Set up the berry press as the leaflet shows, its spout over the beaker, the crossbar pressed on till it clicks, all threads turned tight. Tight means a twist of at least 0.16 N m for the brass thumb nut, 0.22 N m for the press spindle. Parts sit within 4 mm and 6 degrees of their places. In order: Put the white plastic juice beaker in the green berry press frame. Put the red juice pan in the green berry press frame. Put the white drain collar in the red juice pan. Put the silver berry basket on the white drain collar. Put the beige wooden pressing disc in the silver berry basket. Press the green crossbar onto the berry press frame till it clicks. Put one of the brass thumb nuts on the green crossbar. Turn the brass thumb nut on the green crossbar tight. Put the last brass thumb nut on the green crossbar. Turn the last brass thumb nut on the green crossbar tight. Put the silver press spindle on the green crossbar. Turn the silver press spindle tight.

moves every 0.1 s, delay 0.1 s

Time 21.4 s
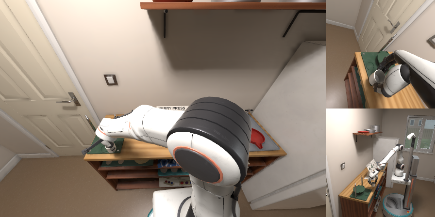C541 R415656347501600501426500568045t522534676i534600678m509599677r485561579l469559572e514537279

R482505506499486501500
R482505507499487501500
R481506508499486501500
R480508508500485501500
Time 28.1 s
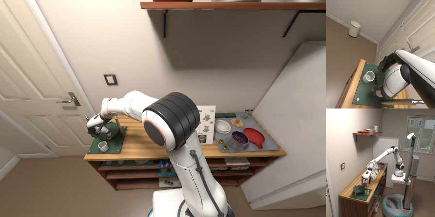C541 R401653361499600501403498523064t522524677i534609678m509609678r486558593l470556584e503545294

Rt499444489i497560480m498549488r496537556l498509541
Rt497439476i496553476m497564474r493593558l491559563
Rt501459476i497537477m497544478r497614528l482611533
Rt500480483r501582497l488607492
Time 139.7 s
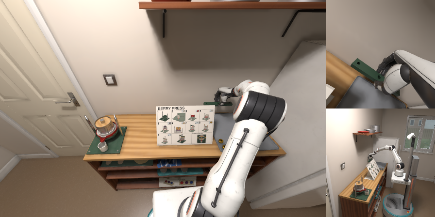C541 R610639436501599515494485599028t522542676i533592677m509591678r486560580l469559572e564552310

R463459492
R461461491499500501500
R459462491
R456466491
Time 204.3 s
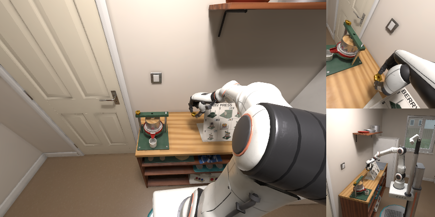C541 R546628392496600509442490581015t523541676i522591678m509564589r485561579l469559572e538533272

R448488508500485502500
R447488507500485502500
R447488507500487502500
R449489507501489502500
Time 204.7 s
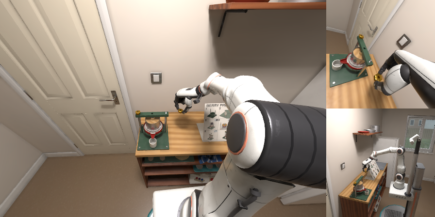C541 R520623396493600507425491565015t523541676i522591678m509564589r485561579l469559572e537534275

R452490507501492501500
R458492506501496501500
R471500503
R485508501
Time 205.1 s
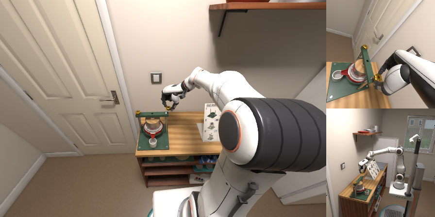C541 R505621398493600507421491561015t523541676i522591678m509564589r485561579l469559572e536534278

R495507500
R499502500
hold
R501499499500500501500
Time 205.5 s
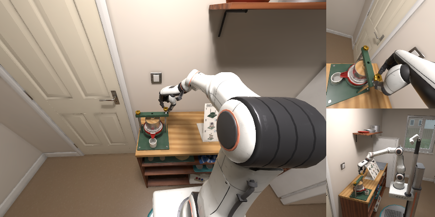C541 R504623398492599507421490561015t523541676i522591678m509564589r485561579l469559572e535534279

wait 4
R501499499
hold
hold
R501499499
hold
hold
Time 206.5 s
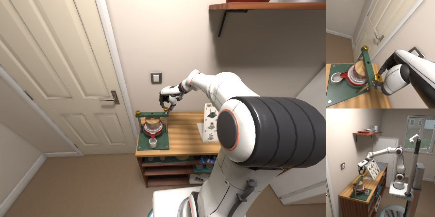C541 R504623398492599507421489561015t523541676i522591678m509564589r485561579l469559572e536534279

R501500499
R501502499500500499500
R501503498
R501504498
R501504499
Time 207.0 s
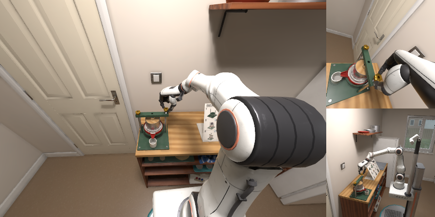C541 R504625398493599507421490561015t523541676i522591678m509564589r485561579l469559572e536534279

R501504500
R500504499
R500504499
R501504499
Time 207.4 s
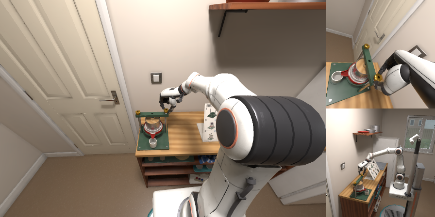C541 R504627398492599507421490561015t523541676i522591678m509564589r485561579l469559572e536534280

R501504499
R500503499
R501499499
hold
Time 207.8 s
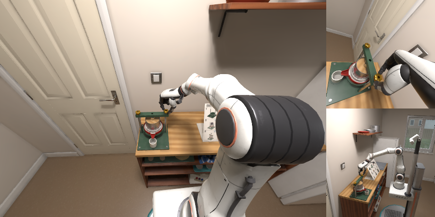C541 R504628398492599507421490561015t523541676i522591678m509564589r485561579l469559572e536534280

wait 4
Rt500511498i501488497
Rt500504499i500495499
Rt500499500i500501500l500500501
Rt500499500l500500501
Rt500498500i500502500l501500500
Rt500498500i500502500l501500500
Rt500496500i500505500m500500501r500500501
Rt500494500i500506500m500499507r500499502l500500504
Rt499495500m500497510r500497509l500499505
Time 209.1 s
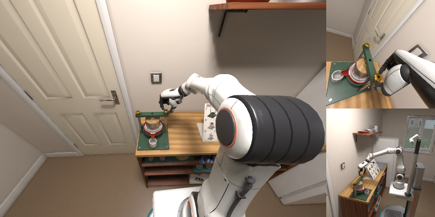C541 R504628398493599507421490561024t522536677i522598678m509564591r485560580l469559573e536534280

Rm499498511r500498506l501497508
Rm499500508r501496506l501497506
Ri499500500m500500503r501498505l501499503
R500499499500500499500m500500503l501500502
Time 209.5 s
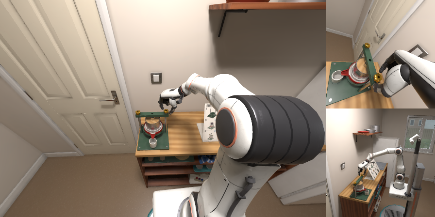C541 R504628398492599507421490561027t522533676i522601678m509562603r486556589l469556581e536534280

R499500500497500496500m500500503r500500503l501500502
R497501500494500493500r499501502
R491501492495500494500r499501502l500500502
R485499481r500501502
